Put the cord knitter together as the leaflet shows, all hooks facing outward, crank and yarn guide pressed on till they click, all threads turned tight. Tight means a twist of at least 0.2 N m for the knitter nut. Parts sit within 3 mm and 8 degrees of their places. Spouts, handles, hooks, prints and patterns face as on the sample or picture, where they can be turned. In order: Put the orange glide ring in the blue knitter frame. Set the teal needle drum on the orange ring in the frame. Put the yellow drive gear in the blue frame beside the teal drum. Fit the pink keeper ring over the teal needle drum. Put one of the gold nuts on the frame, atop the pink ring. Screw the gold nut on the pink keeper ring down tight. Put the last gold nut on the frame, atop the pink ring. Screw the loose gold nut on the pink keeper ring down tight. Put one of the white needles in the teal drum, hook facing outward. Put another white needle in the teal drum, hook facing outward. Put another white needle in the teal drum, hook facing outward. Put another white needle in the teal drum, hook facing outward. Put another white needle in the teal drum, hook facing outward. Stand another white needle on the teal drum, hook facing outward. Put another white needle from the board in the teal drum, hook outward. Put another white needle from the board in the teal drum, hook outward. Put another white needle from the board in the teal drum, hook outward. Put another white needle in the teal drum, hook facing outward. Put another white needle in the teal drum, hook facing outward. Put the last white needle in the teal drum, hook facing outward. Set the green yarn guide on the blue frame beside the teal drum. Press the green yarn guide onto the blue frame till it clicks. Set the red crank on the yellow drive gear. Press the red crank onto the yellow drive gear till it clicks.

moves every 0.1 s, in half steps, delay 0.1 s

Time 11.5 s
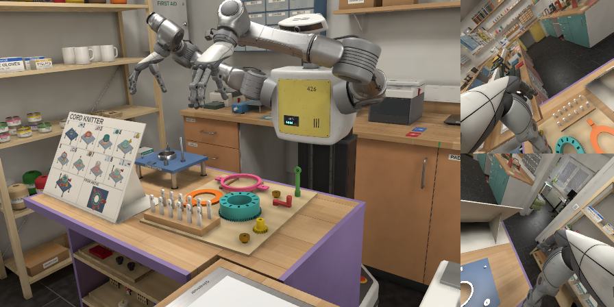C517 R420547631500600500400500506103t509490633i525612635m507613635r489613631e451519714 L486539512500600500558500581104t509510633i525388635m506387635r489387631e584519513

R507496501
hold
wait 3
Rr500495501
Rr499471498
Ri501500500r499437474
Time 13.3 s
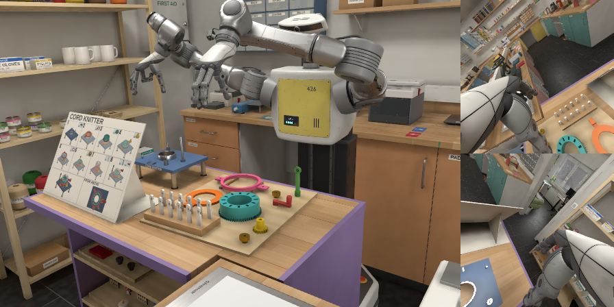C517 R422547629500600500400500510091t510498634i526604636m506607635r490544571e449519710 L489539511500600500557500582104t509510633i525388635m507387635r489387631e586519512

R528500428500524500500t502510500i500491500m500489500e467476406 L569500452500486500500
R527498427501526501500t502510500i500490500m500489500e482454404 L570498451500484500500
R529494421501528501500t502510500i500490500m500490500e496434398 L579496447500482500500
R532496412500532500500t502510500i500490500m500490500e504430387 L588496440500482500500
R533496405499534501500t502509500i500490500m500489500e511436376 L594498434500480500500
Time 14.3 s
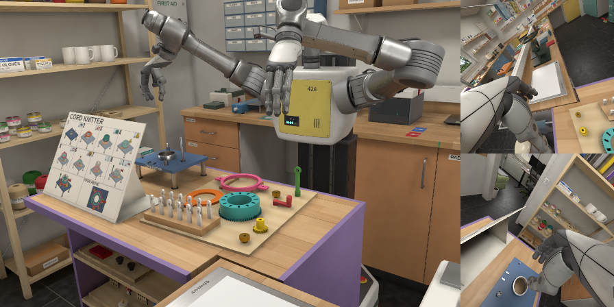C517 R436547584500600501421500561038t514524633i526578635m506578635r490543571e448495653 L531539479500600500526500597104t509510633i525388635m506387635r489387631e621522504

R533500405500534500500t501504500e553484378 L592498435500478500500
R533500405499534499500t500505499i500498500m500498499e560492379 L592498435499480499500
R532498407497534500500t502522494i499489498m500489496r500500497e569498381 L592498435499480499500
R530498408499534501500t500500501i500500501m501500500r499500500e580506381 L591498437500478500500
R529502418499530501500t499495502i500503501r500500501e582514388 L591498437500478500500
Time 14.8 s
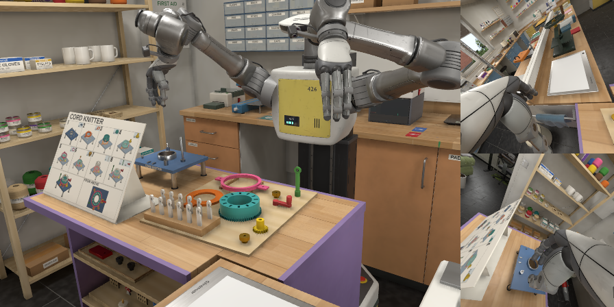C517 R445547557501600501445500584023t516532633i525571635m506571634r490544571e463490621 L556539461500600500507500600104t509510633i525388635m507387635r489387631e638524505

R524508433497524500500m500506502e575520404 L590498438499480499500
R517510453497516500500e557524427 L580496446499482499500
R509508473497510500500t500499500e533522452 L565496456499484499500
R501506490e516518471 L546496471499488499500
R499502499500502500500 L528496482499492499500
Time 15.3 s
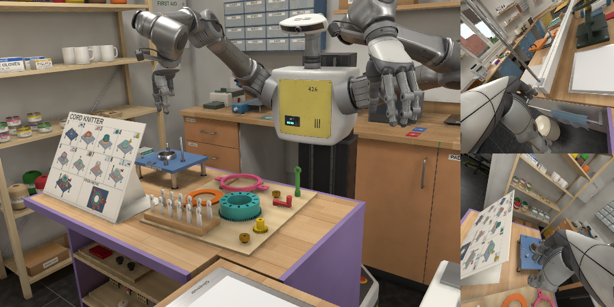C517 R451549540500600500464500593030t515527634i525574636m507574635r490544572e481494600 L578539444500600501489499599104t509510633i525388635m506387635r489387631e649525508

L515496492
R502500504
hold
hold
hold
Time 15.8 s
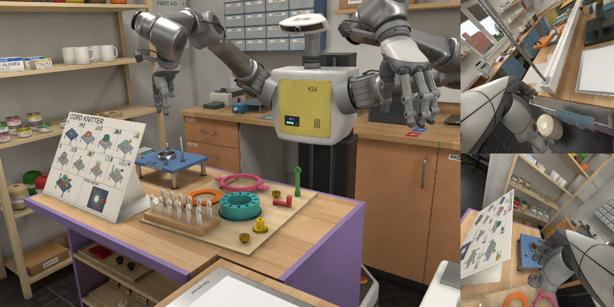C517 R451549539500600501465500594030t515527634i525574636m507574635r490544572e482495598 L583539441500600500485500599104t509510633i525388635m506387635r489387631e650525508

hold
R497500506
R496500507 L496496507
R496500507
hold
hold
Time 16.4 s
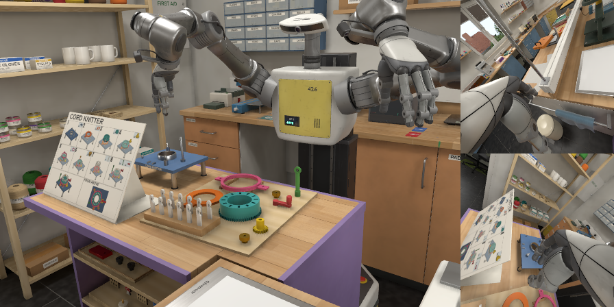C517 R450549540500600500464500593030t515527634i525574636m507574635r490544572e481494599 L582539442500600500485500599104t509510633i525388635m507387635r489387631e650525508

hold
R507510495500492500500
R515524487500480500500e498514490
R528546469497462500500
R542566454497448500500
R549580447500440500500e514526473
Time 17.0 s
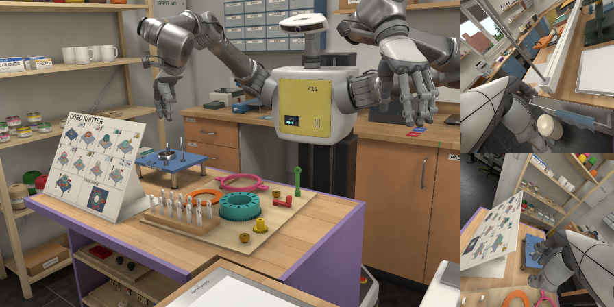C517 R453555536500600500451500587030t515527634i525574636m507574635r490544572e481495598 L582539442500600500485500599104t509510633i525388635m506387635r489387631e650525508

R547586449500440500500e507534471
R535590462497456500500 L499496504
R522592479497472500500
R510590493499486499500e481552477
R503590500e476560478
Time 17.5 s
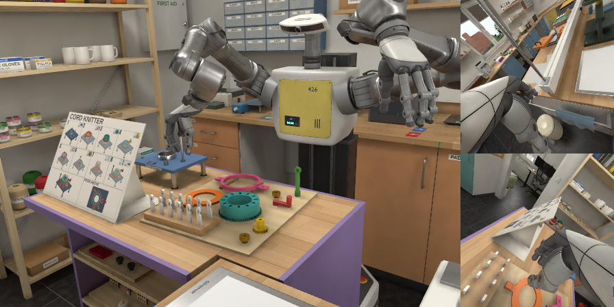C517 R464579524500600500418500557030t515527634i525574636m507574635r490544572e483502592 L582539442500600500485500599104t509510633i525388635m506387635r489387631e650525508

R497590503
R499590504
R502584504
R502574504
R499550504
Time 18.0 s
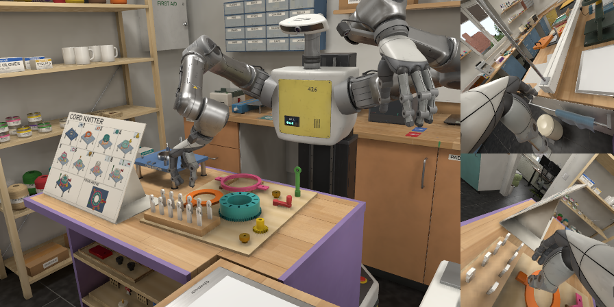C517 R464603523501600500417500556030t515527634i525574636m507574635r490544572e479515587 L582539442500600500485500599104t509510633i525388635m507387635r489387631e650525508

R499530504
R500514503
R500504503
hold
hold
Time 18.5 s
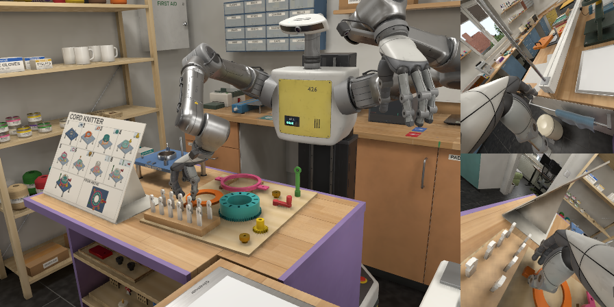C517 R464612523500600500417500556030t515527634i525574636m507574635r490544572e478520585 L582539442500600500485500599104t509510633i525388635m507387635r489387631e650525508

hold
hold
R500496503
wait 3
R499504501
R499512501e498522493
R499522501e493532493
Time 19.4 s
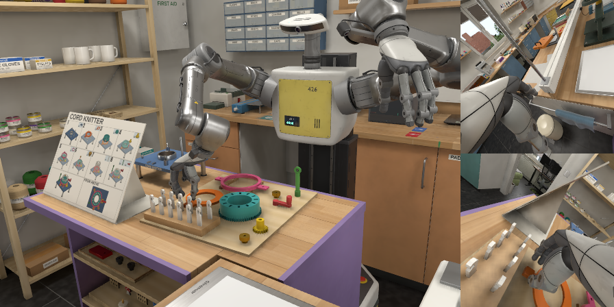C517 R464612523501600500417500556030t515527634i525574636m507574635r490544572e478521585 L582539442500600500485500599104t509510633i525388635m506387635r489387631e650525508

R499526501500500503500e494536492
R500522503e500528492
R502516504
hold
R500500503
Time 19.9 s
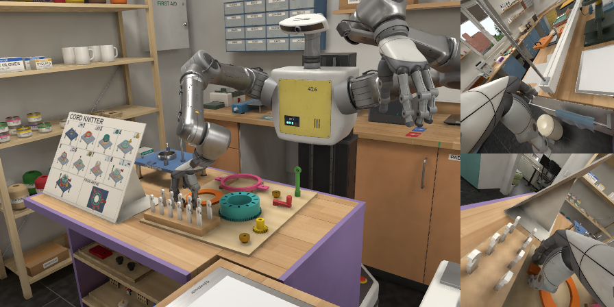C517 R464618523499600500417499556030t515527634i525574636m507574635r490544572e477526584 L582539442500600500485500599104t509510633i525388635m507387635r489387631e650525508

hold
hold
Rt500502500i500497500m500498500
Rt501506500i500494500m500495500
Ri500494500m500495500
Rt501505500i500494500m500495500
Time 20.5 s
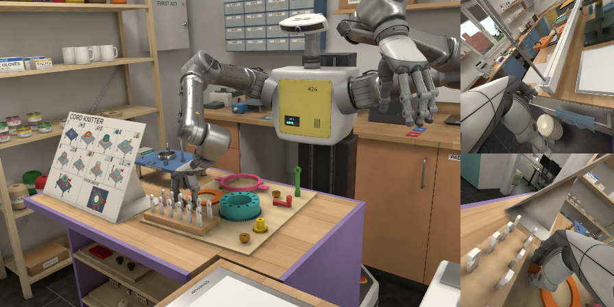C517 R464618523499600500417499556023t515531634i525570636m507571635r490544572e477526584 L582539442500600500485500599104t509510633i525388635m507387635r489387631e650525508

Rt501504500i500494500m500495500
Rt500499500i500494500m500495500
Ri500499500m500497500
Rt501513497i499494498m500496498r500500499
Rt503525492i498491496m500493496r500500497
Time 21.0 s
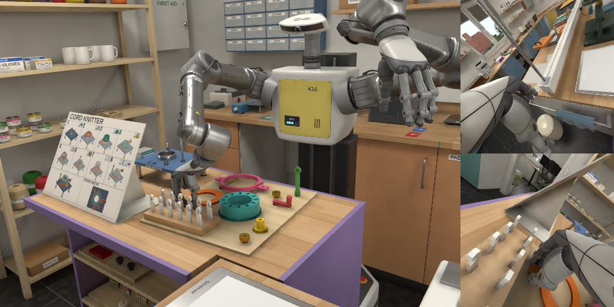C517 R464618523499600500417499556018t515531635i526565636m507565636r490544572e477526584 L582539442500600500485500599104t509510633i525388635m507387635r489387631e650525508

Rt504532488i498486494m499489494
Rt503529488m499488494r500500497
Rt503528489i497484494m499487494r500500497
Rt503528489r500500497
Rt503528489r500500497
Rt503528489r500500497
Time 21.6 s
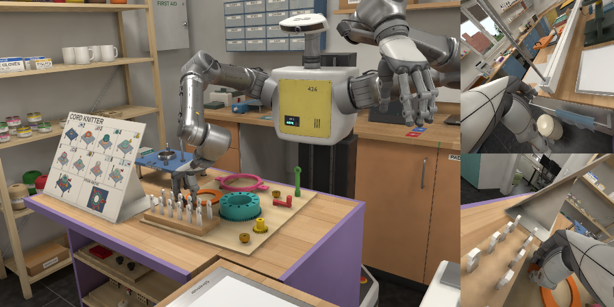C517 R464618523499600500417499556014t516535634i525565636m506565635r490544566e477526584 L582539442500600500485500599104t509510633i525388635m506387635r489387631e650525508

R500496503t503528489r500501497
R499482504t503528489r500501497
R499464504t503528489
R499436504t503528489r499501498
R499412510t503528489
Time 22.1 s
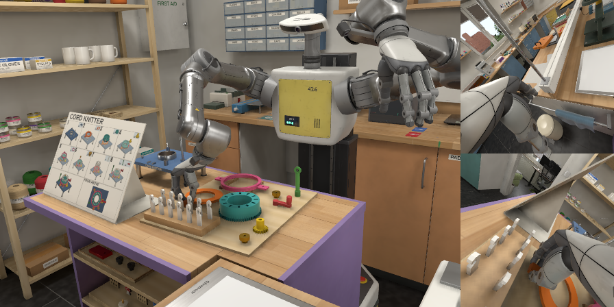C517 R464614523499600500417499556014t516535634i525565636m506565635r490545562e477524585 L582539442500600500485500599104t509510633i525388635m506387635r489387631e650525508

R493394526t503528489r500502499
R481388547501502499500t503528489
R468388573t502528489
R456394595501502499500t502528489e464420586
R445408613504504498500t502528489e459428598
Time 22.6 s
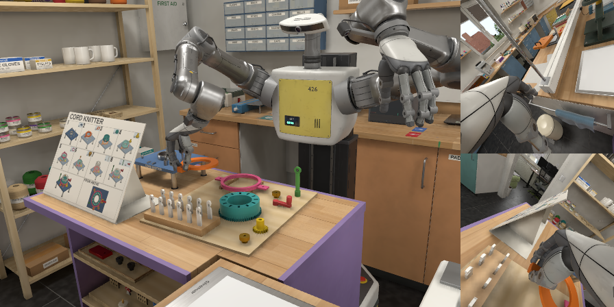C517 R460588532499600500417500556014t516535634i525565636m506565635r489547560e472505598 L582539442500600500485500599104t509510633i525388635m507387635r489387631e650525508

R437428621504506498500t502528489e455446602
R430460620504506498500t502528489e450468601
R425484616504504498500t502528489e451484597
R420496614504504498500t502528489e456494592
R421502609504506498500t502528489
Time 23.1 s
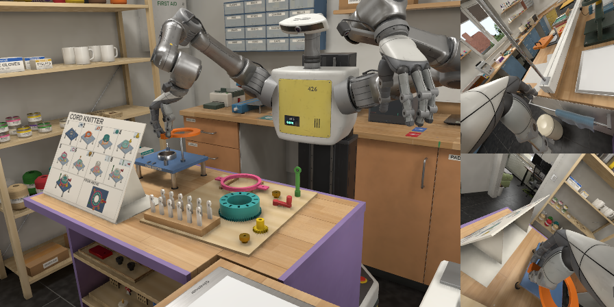C517 R443572562500600501419500559014t516535634i525565636m506565635r489547560e460491627 L582538442500600500485500599104t509510633i525388635m506387635r489387631e650525508

R429514595t502528489e455522575
R438530576504504501500t502528489e456538557
R455552551t502528489
R473570529t502528489e469546504
R491576513t502528489e470550488
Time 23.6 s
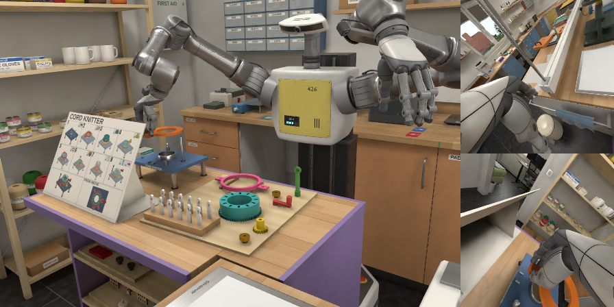C517 R426578584501600503422499562014t516535634i525565636m506565635r489547560e448496647 L582538442500600500485500599104t509510633i525388635m507387635r489387631e650525508

R497572506t502528489
R501550501t502528489
R503528503t502528489
R503512503t501528489
R500504503t501528489
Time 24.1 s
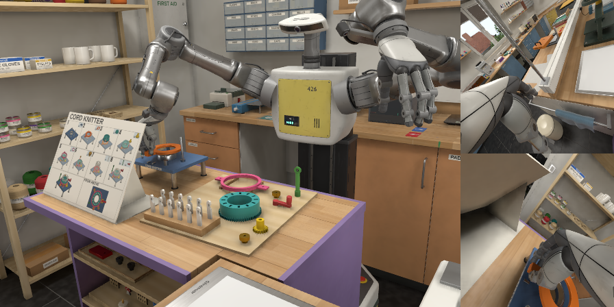C517 R424595585501600504422498562014t516535634i525565636m506565635r489547560e444504644 L582539442500600500485500599104t509510633i525388635m507387635r489387631e650525508

R500500503t501528489
Rt501528489
Rt501528489
Rt501528489
Rt501528489
Rt501528489
R501498501t501528489
Rt501528489
Rt501528489i498485495
Rt501528489
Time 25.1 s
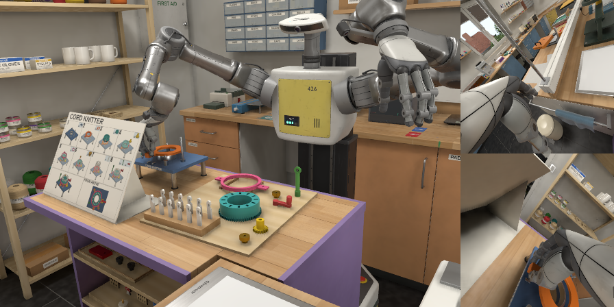C517 R424595585501600503422498562014t516535634i525565636m506565635r489547560e443505644 L582539442500600500485500599104t509510633i525388635m507387635r489387631e650525508

Rt501528489
Rt501528489
R501500501t501528489
R500504503499502499500t501528489
R499510501t501528489
R499516501t501528489
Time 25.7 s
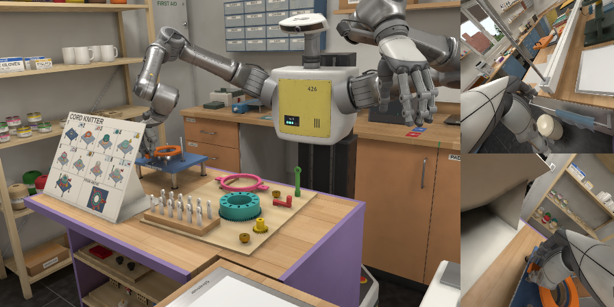C517 R424596585501600503422499563014t516535634i526565636m506566635r489547560e443505644 L582539442500600500485500599104t509510633i525388635m507387635r489387631e650525508

R501516501t501528489
R501512501t501528489
R501508501t500528489
Rt500528489
Rt500528489
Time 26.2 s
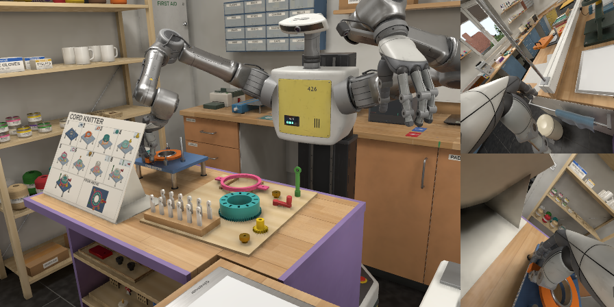C517 R424600585501600503422499563014t516535634i526565636m506566635r489547560e443507643 L582539442500600500485500599104t509510633i525388635m506387635r489387631e650525508

Rt500528489
Rt500528489
R502498504t500528489
R502500504t500528489
R500502503501500499500t500528489
R500506503t500528489
R500506503t500528489
R500504503t500528489
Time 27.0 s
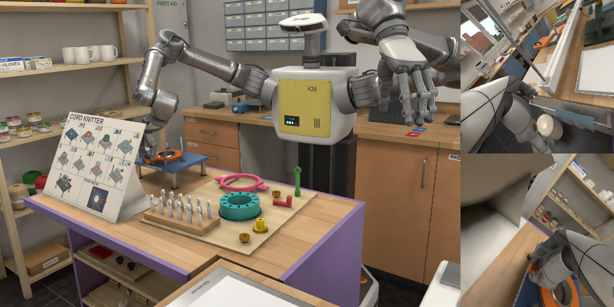C517 R424601585502600503422499563014t516535634i526565636m506566635r489547560e442508643 L582538442500600500485500599104t509510633i525388635m506387635r489387631e650525508

Rt500528489
R501500501t500528489
Rt500528489
Rt500528489
Rt500528489
R500500503t500515495i499492497m500493497
Rt500501500i500499500m500499500
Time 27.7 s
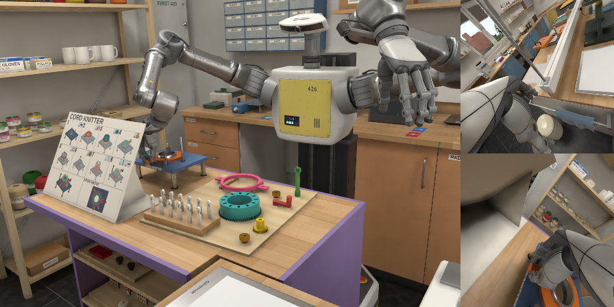C517 R424602585502600503422499563014t516535634i526565636m506565635r489547560e442508642 L582539442500600500485500599104t509510633i525388635m507387635r489387631e650525508

Rt500499500i500501500m500501500
hold
Rt500501499i500501500m500502500
Rt500500499i500502500m500502500
Rt500499500i500503500m500504501
Rt500499500
R500492503m500504501
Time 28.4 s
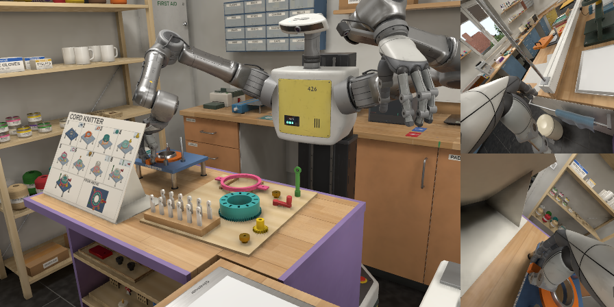C517 R424602585502600504422499563020t515531634i526568636m507567635r489547560e442508642 L582539442500600500485500599104t509510633i525388635m507387635r489387631e650525508

R500478503
R504468498t500501500i500501500m500501500r500499502
R510466495m500498500r500498505
R522474482499500501500r500499506
R540488463i499499500r500499506
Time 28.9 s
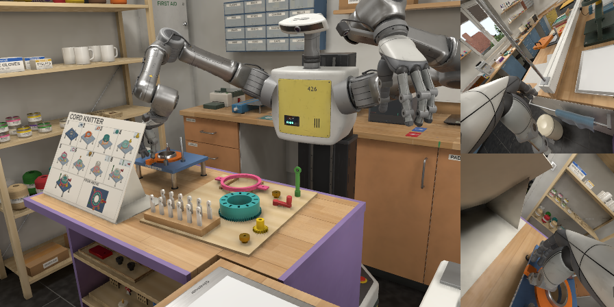C517 R425596585502600504422499563022t515531634i526570636m507570636r489546563e443506643 L582538442500600500485500599104t509510633i525388635m507387635r489387631e650525508

R561498442500498500500r500499505e523496431
R579500426500496500500r500498504e533498414
R593498414499496501500e539502405
R598498411497496500500e544508402
R598500411497496500500r500500501e551512400
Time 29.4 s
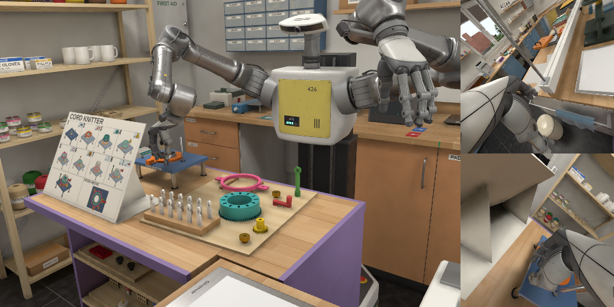C517 R442595568501600503421499561021t515532634i525569636m507569636r489543570e450505626 L582539442501600500485500599104t509510633i525388635m506387635r489387631e650525508

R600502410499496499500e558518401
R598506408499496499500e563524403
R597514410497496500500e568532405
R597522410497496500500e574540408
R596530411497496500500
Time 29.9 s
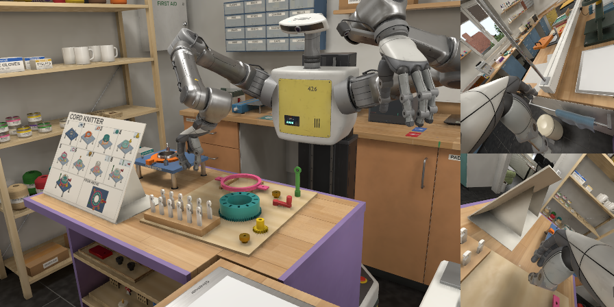C517 R469597542500600502419499558021t515532634i525569636m507569636r489543571e467509600 L582539442500600500485500599104t509510633i525388635m506387635r489387631e650525508

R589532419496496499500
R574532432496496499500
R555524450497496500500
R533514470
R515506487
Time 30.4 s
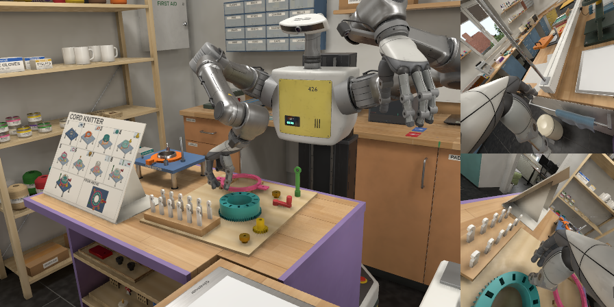C517 R491605522500600502417499556021t515532634i525569636m507569636r489543571e486521581 L582539442500600500485500599104t509510633i525388635m506387635r489387631e650525508

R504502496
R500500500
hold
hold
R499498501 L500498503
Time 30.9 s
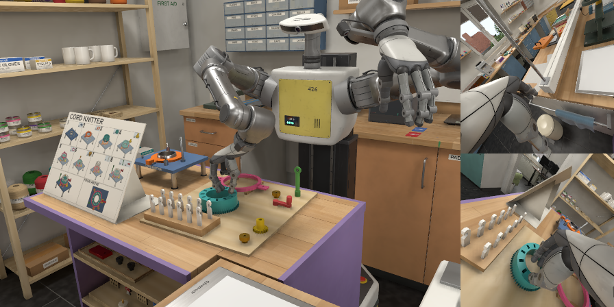C517 R494606519500600501417500555021t515532634i525569636m507569636r489543571e488523579 L582539442500600500485500599104t509510633i525388635m507387635r489387631e650525508

R495498506t500497500i500503500m500503500
R489498515500502500500t499494500i500507500m500507500
R474498528497506500500t499494500
R456498544497512500500
R446498553500514500500
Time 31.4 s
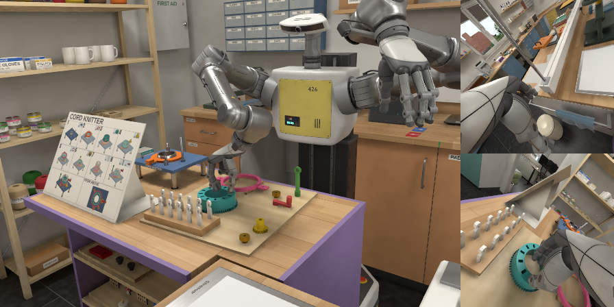C517 R491606522500600500418500557032t515527634i525575636m507575636r489543571e485522581 L582539442500600500485500599104t509510633i525388635m506387635r489387631e650525508

R443498556500516500500
R454498547500514500500
R472498531
R485498516503504500500
R493498510
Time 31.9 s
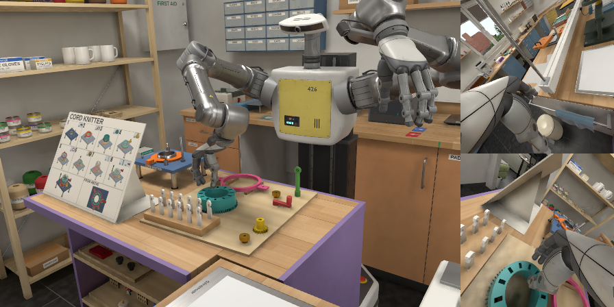C517 R479606533500600499425501566034t514525634i525576636m507576636r489543571e473518590 L582539442500600500485500599104t509510633i525388635m507387635r489387631e650525508

R496498507500502500500e503500497
hold
hold
hold
hold
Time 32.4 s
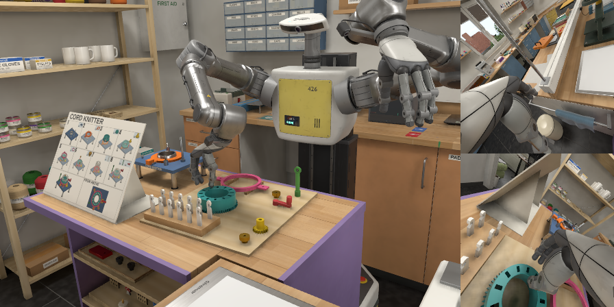C517 R478606535500600500426500567034t514525634i525576636m507576636r489543571e473518590 L582539442500600500485500599104t509510633i525388635m507387635r489387631e650525508

R499500501500496500500
R497500500500490500500
R494498497500482500500
R493496496500478500500
R494498497500480500500
R496498499500486500500
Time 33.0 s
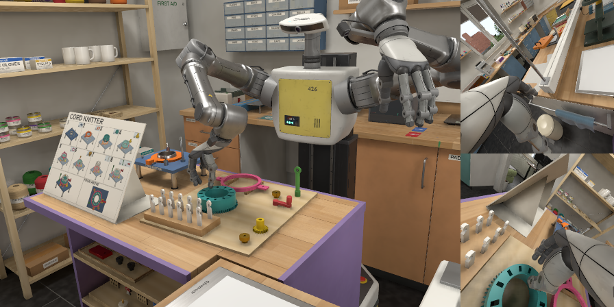C517 R477606533500600500419500558034t514525634i525576636m507576636r489543571e472517591 L582539442500600500485500599104t509510633i525388635m506387635r489387631e650525508

hold
hold
hold
R500506503
R500516503
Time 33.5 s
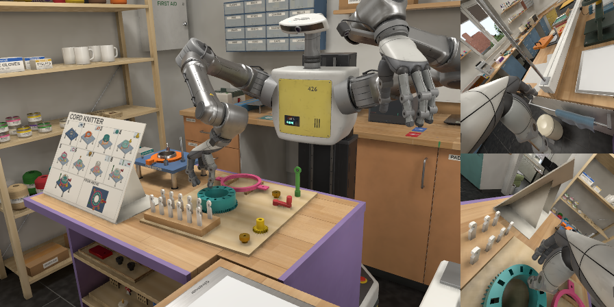C517 R476606533500600500415500553034t514525634i525576636m507576636r489543571e472516591 L582539442500600500485500599104t509510633i525388635m507387635r489387631e650525508

R500530503
R500538503
R500532503
R500520503
R499510504
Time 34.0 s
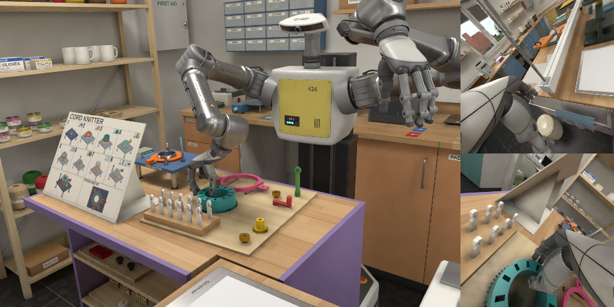C517 R476614533500600501415500553034t514525634i525576636m507576636r489543571e472521589 L582539442500600500485500599104t509510633i525388635m507387635r489387631e650525508

hold
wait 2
Rt501504500i500495499m500496499
Rt501506500i500493499m500494499
Rm500495500
R500498503t501504500i500496500m500496500
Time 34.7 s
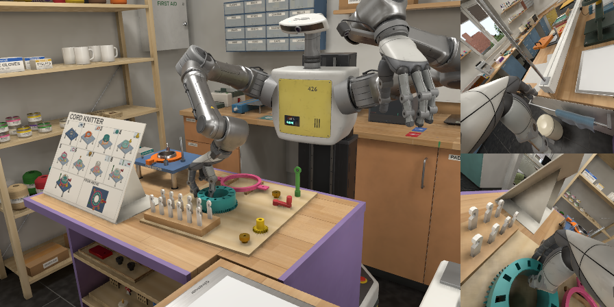C517 R476615533500600500415500553027t515529634i525572635m507572635r489543571e472522589 L582539442500600500485500599104t509510633i525388635m507387635r489387631e650525508

Rt501504500i500496500m500496500
Rt500499500i500496500m500495500
Ri500496500m500496500
Ri500496500m500501500
Rt500501500i501500500m500499500
